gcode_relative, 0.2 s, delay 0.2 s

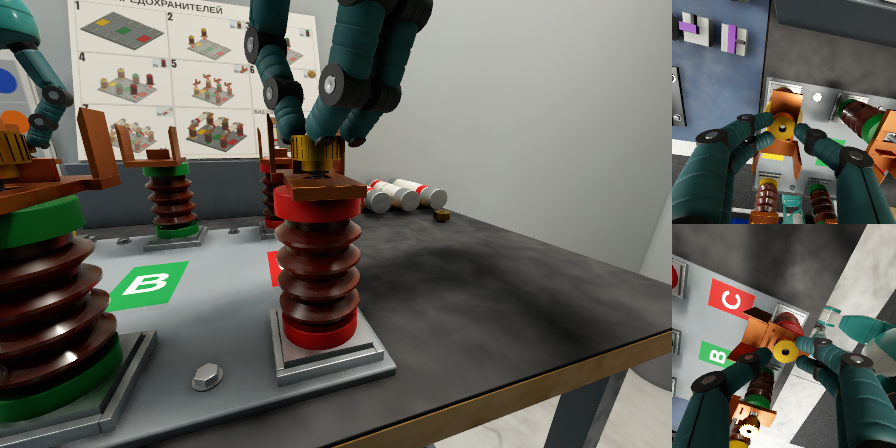R 326 -105 157, 2 0 -100, -96 -26 -2, 25, tips 0 -22 146, 12 20 147, -12 20 147. L 621 136 152, -1 0 -100, -6 -100 0, 20, tips 0 19 146, 12 -19 147, -12 -18 146. Base. Camera 179 -43 142, 85 -44 -29, -46 -89 0

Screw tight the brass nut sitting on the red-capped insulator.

T1 G91 G1 X-0.8 Y0.3 Z-3.0 A-0.3 B0.3 C25.9 S22.5
T1 M100 (thumb) 0.0 6.5 -0.1
T1 M100 (index) 0.0 -7.0 0.0
T1 M100 (middle) 0.0 -5.7 0.0
T2 G91 G1 X0.2 Y0.0 Z0.9 A0.2 B-0.1 C-24.5 S3.3
T2 M100 (thumb) 0.0 -2.9 -1.9
T2 M100 (index) 0.0 2.0 -0.9
T2 M100 (middle) 0.0 2.1 -1.0
